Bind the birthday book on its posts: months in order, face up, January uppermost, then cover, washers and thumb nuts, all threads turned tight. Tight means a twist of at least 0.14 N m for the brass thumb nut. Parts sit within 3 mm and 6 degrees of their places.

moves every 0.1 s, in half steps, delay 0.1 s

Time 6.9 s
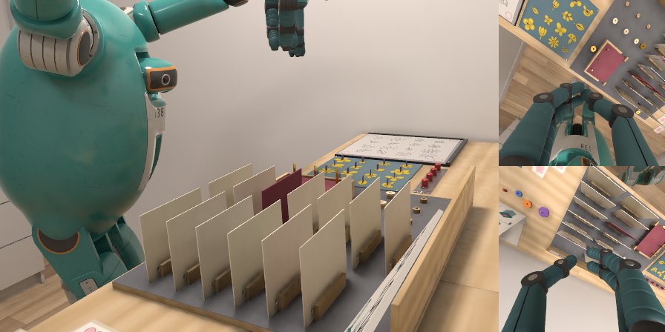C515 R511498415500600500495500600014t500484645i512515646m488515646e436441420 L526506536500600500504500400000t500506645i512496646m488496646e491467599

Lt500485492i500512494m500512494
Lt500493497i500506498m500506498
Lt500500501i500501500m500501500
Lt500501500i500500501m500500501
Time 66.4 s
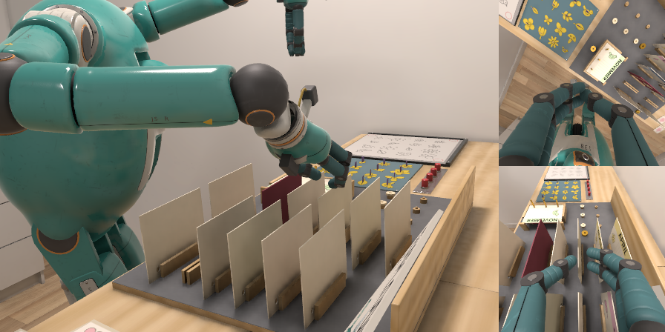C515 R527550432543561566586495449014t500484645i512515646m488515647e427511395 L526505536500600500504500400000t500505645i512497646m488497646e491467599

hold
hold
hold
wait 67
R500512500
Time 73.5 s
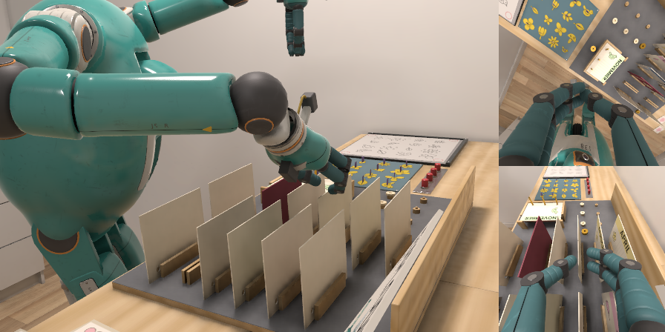C515 R526552432543562566585495448014t500484645i512515646m488515647e426512395 L526505536500600500504500400000t500505645i512497646m488497646e491467599

R499526503
R500534504
R500534504
R499530503
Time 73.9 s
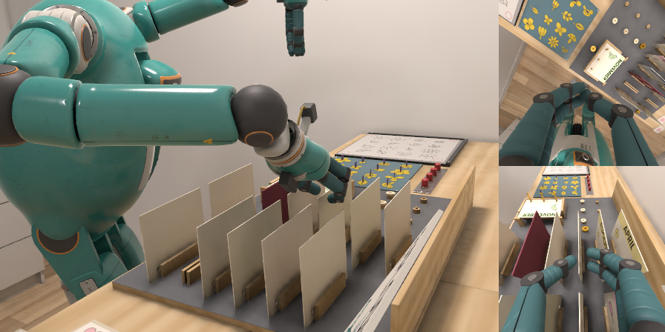C515 R526557433543562566585495448014t500484645i512515646m488515647e427515396 L526505536500600500504500400000t500505645i512497646m488497646e491467599

R498524501t500503500i500496500m500495500
R500512500t500504500i500495500m500494500
Rt500504500
Rt500504500i500495500m500494499
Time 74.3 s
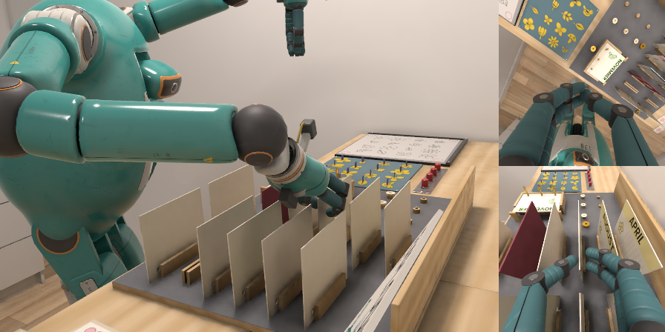C515 R526562433543562566585495448009t500486645i512513647m488512647e427518397 L526505536500600500504500400000t500505645i512497646m488497646e491467599

Rt500504500i500495500m500494499
Rt500504500i500495500m500495500
R500496500t500504500i500495500
R500482500t500502499i500498499m500498499
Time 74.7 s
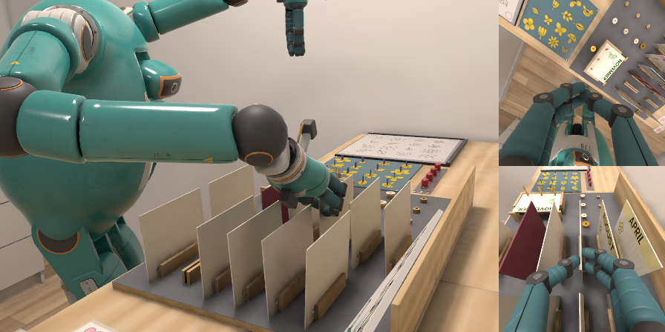C515 R526562433543562566585495448000t500490645i512507647m488506647e427518397 L526505536500600500504500400000t500505645i512497646m488497646e491467599

R500464500t500507496i500495497m500494497
R500444500t500512493i500491495m500491495e500460491
R500426500t500513493m500491495
R500408500t500512494i500491496m500490495
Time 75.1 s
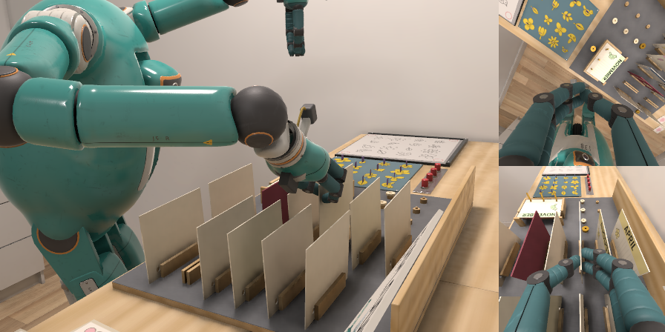C515 R526554433543562566585495448000t500491645i512506646m488505646e426513395 L526505536500600500504500400000t500505645i512497646m488497646e491467599

R499400503503500501500
R500406511508504503500
R500422524518510505500
R500452544531518506500
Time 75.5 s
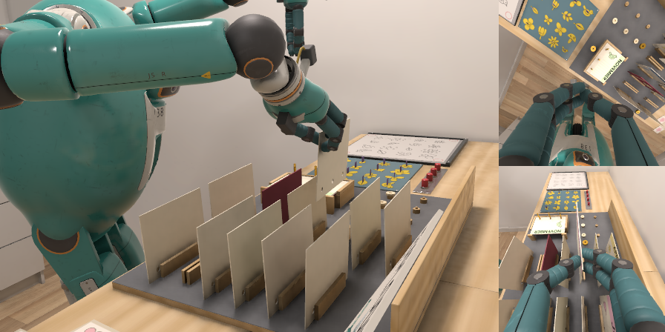C515 R526533434544560567585497447000t500492644i512506646m488505646e426502394 L526505536500600500504500400000t500505645i512497646m488497646e491467599

R501480556541524508500e478522499
R500498564546528510500e476530500
R499504566546528510500
R498508564546526510500
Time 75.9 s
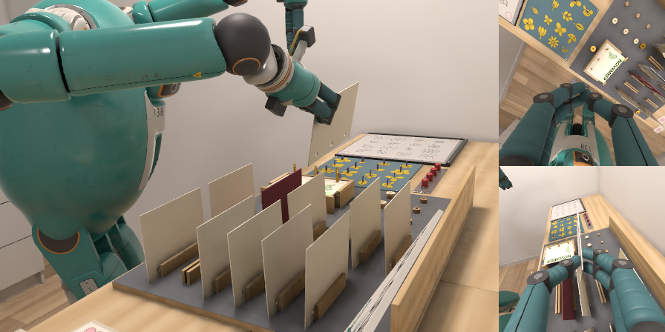C515 R527526446552543573574519436000t500492644i512506646m488505646e422505394 L526505536500600500504500400000t500505645i512497646m488497646e491467599

R499504566546526510500
R499508566545526513500
R499508566544528511500
R499508566546528510500
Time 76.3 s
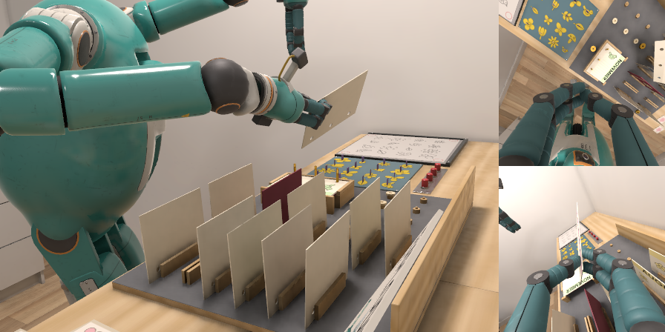C515 R527528460564523573558548434000t500492644i512506646m488505646e418513395 L526505536500600500504500400000t500505645i512497646m488497646e491467599

R499510566546528510500
R499512566544528511500
R499516566543530512500
R499522566542532514500e545548521
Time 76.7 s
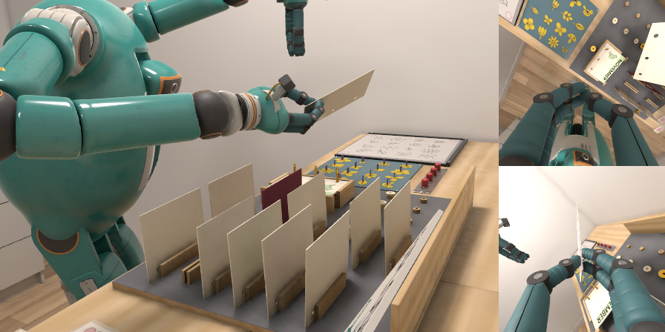C515 R527530475578505562540573445000t500492644i512506646m488505646e420520397 L526505536500600500504500400000t500505645i512497646m488497646e491467599

R501526565540534515500e548576538
R501538565537536518500e546602558
R500546564533536520500e539620581
R498560564529538524500e528628606
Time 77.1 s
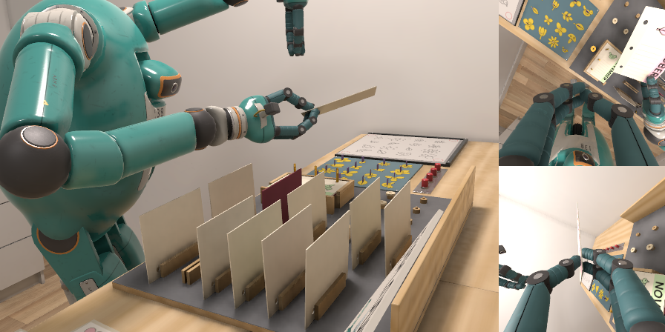C515 R527537491593499538515593466000t500492644i512506646m488505646e431544410 L526505536500600500504500400000t500505645i512497646m488497646e491467599

R493566562525538526500e512620620
R470570555521530521500e480598612
R449576543516524517500e447574587
R436564524e430542549
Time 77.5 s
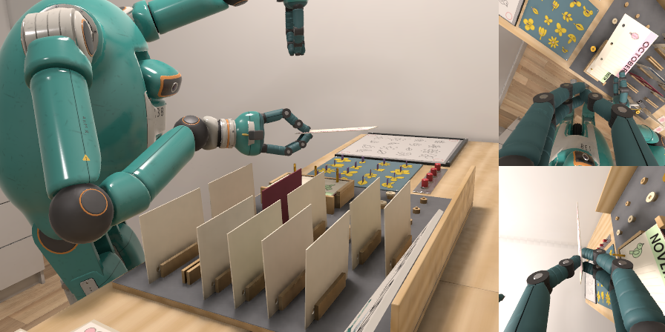C515 R524551502598510517494598480000t500492644i512506646m488505646e431562429 L526505536500600500504500400000t500505645i512497646m488497646e491467599

R435550512503504501500e426516516
R447540504e442506502
R466522502
R483514501
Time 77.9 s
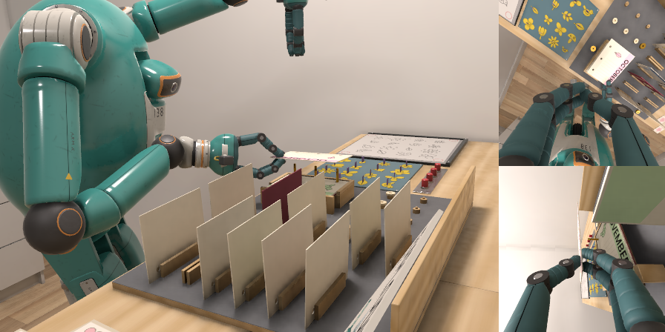C515 R510564506599513511489598485000t500492644i512506646m488505646e415568436 L525505536500600500504500400000t500505645i512497646m488497646e491467599

hold
hold
R500500500
hold
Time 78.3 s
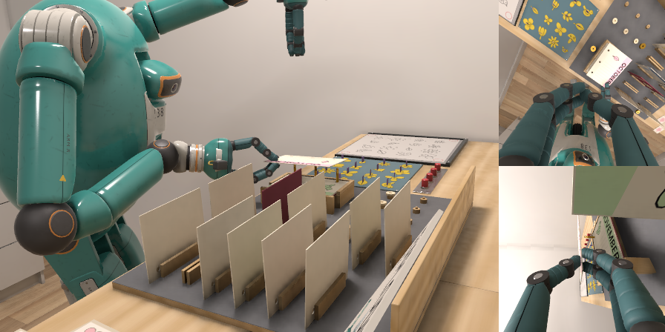C515 R509565506599513511489598485000t500492644i512506646m488505646e414568436 L526505536500600500504500400000t500505645i512497646m488497646e491467599

hold
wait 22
R504504500495504504500
R509510500492506510500
R505510502490504511500
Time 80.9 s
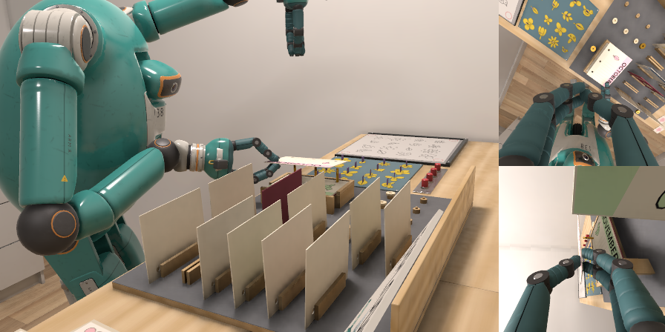C515 R510566506598517508485597482000t500492644i512506646m488505646e416569437 L526505536500600500504500400000t500505645i512497646m488497646e491467599

R503506503486500508500
R503504503488500508500
R503502503490502507500
hold
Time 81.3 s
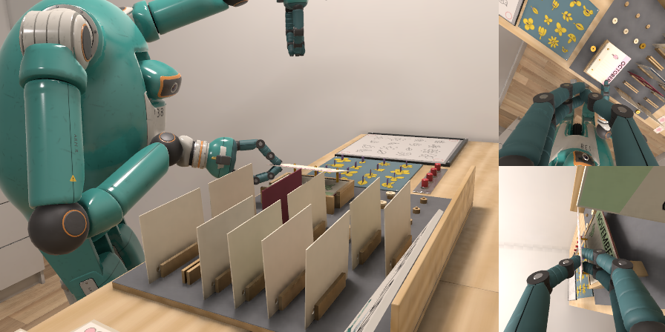C515 R510567506597523506480595474000t500492644i512506646m488505646e418570438 L526505536500600500504500400000t500505645i512497646m488497646e491467599

R500500500498500501500
hold
hold
hold
Rt500511495i500490495
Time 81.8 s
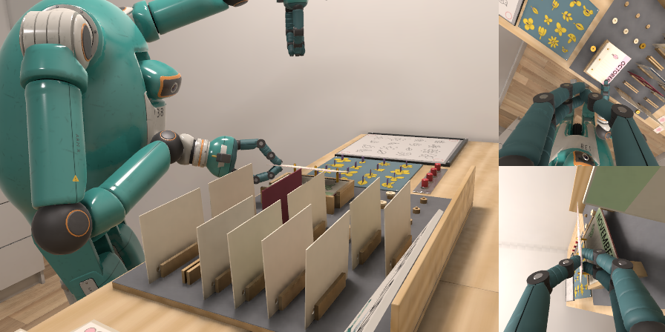C515 R510567507597524505479594473000t500492644i512506646m488505646e419570439 L526505536500600500504500400000t500505645i512497646m488497646e491467599

hold
hold
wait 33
Rt500507497i500495498m500493497
Rt500501500i500499500m500499500
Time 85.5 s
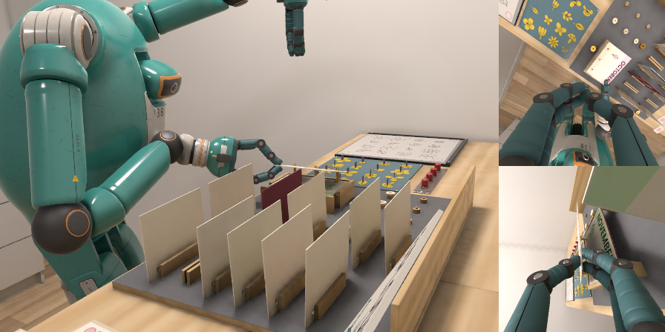C515 R510567507597524505479594473000t500492644i512506646m488505646e419570439 L526505536500600500504500400000t500505645i512497646m488497646e491467599

Rt500499500i500501500m500501500
Rt500498500i500502500m500503500
Rt500497499i500503499m500504499
Rt500495500i500506500m500507500
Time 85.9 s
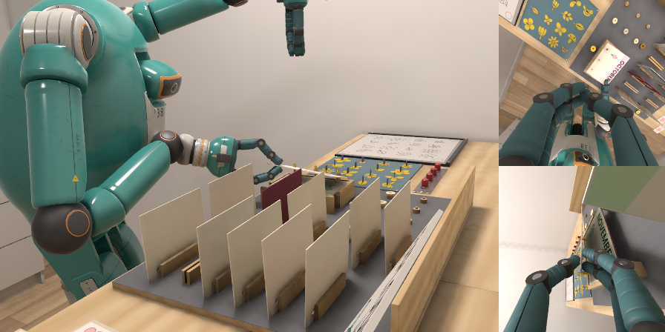C515 R510567507597524505479594473002t500489645i512508646m488508646e419570439 L526505536500600500504500400000t500505645i512497646m488497646e491467599

hold
hold
R498500501i500502500
R490498502m500502500
